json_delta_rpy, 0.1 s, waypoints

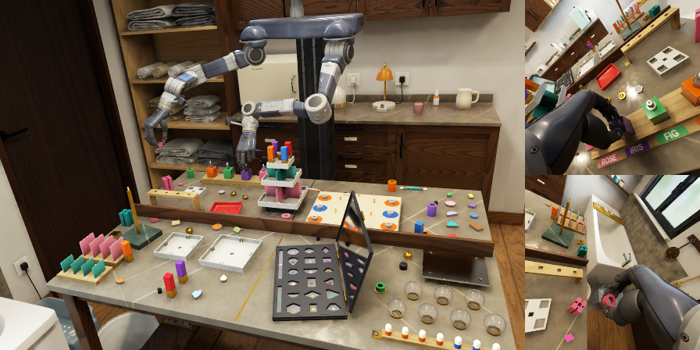R 647 -355 221, 4 -1 -100, 94 -34 5, 18, tips 14 27 124, 24 59 126, 6 61 126, -10 43 56, -22 42 51. L 467 -67 85, 2 1 -100, -97 -26 -2, 16, tips 16 -30 124, 24 -60 125, 6 -63 126, -10 -41 57, -22 -41 52. Base. Camera 1787 873 752, -77 -50 -40, -51 86 -9

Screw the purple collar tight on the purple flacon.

{"right": {"position": {"x": 0.0, "y": 0.2, "z": 0.1}, "rotation": {"roll": -0.1, "pitch": 0.0, "yaw": 0.0}, "grip": 0.03, "thumb": {"thumb_x": 1.6, "thumb_y": 13.1, "thumb_z": -3.0}, "index": {"index_x": -1.2, "index_y": -6.1, "index_z": -2.0}, "middle": {"middle_x": 0.0, "middle_y": -8.6, "middle_z": -3.8}, "ring": {"ring_x": -0.2, "ring_y": -0.6, "ring_z": 0.4}, "little": {"little_x": 0.4, "little_y": 0.1, "little_z": 0.1}}, "left": {"position": {"x": -0.4, "y": -0.2, "z": 0.5}, "rotation": {"roll": 0.0, "pitch": 0.0, "yaw": -9.7}, "grip": 0.01, "thumb": {"thumb_x": 0.2, "thumb_y": -19.4, "thumb_z": -6.2}, "index": {"index_x": -1.6, "index_y": 8.9, "index_z": -2.8}, "middle": {"middle_x": -0.3, "middle_y": 9.7, "middle_z": -4.0}, "ring": {"ring_x": 0.0, "ring_y": -1.1, "ring_z": -1.3}, "little": {"little_x": 0.2, "little_y": -0.4, "little_z": -0.5}}, "base": {"forward": -0.2, "left": 0.1, "turn_left": 0.0}}
